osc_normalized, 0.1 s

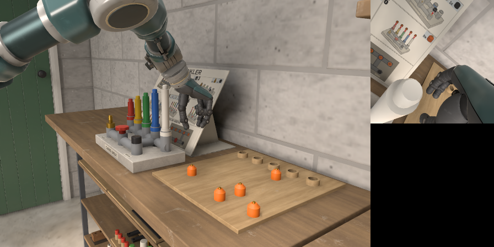R 241 -675 123, 1 0 -100, 32 -95 1, 34, tips 15 22 124, 23 71 125, 6 71 125, -10 40 66, -21 39 59. Base. Camera -563 -398 322, 93 -29 -23, -30 -95 0

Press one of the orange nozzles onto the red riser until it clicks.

[-0.124, 0.041, -0.058, -0.004, 0.002, -0.054, 0.28, 0.000, 0.000, 0.000, 0.000, 0.000, 0.000, 0.000, 0.000, 0.000, 0.000, 0.000, 0.000, 0.000, 0.000, 0.000, 0.000, 0.000, 0.000]
